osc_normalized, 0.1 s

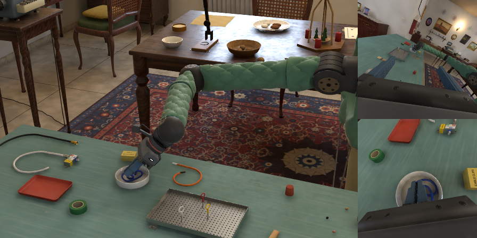R 661 -837 833, 30 -65 -70, -91 -42 0, 4. L 687 -9 1078, -2 -100 -7, -98 0 21, 110. Camera 2022 -171 1789, -84 -30 -45, -32 95 -3

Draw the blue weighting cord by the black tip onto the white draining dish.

[0.003, -0.002, 0.002, 0.000, 0.000, 0.000, 1.00, 0.000, 0.000, 0.000, 0.000, 0.000, 0.000, -1.00]
